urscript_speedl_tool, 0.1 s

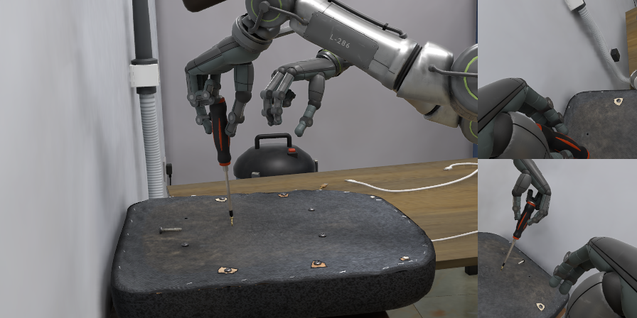R 84 298 1537, -33 87 -37, -78 -47 -42, 44, tips 18 24 148, 28 86 149, 8 86 149, -12 48 79, -26 47 71. L -39 250 1299, -10 99 3, 73 9 -68, 19, tips 19 -37 147, 28 -73 148, 7 -75 150, -12 -48 73, -25 -48 66. Camera 672, -1 23 97, 100 4 0

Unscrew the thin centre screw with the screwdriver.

speedl(in_tool([0.000, 0.000, 0.000, 0.00, 0.00, 0.00]), a=5) # right
rq_move(156) # right
set_thumb([0.000, 0.000, 0.000]) # right
set_index([0.000, 0.000, 0.000]) # right
set_middle([0.000, 0.000, 0.000]) # right
set_ring([0.000, 0.000, 0.000]) # right
set_little([0.000, 0.000, 0.000]) # right
speedl(in_tool([-0.007, 0.029, 0.008, -0.03, -0.03, -1.28]), a=5) # left
rq_move(246) # left
set_thumb([-0.001, -0.019, -0.009]) # left
set_index([0.000, 0.010, 0.000]) # left
set_middle([-0.001, 0.010, 0.000]) # left
set_ring([0.000, -0.011, -0.012]) # left
set_little([-0.009, 0.000, -0.019]) # left
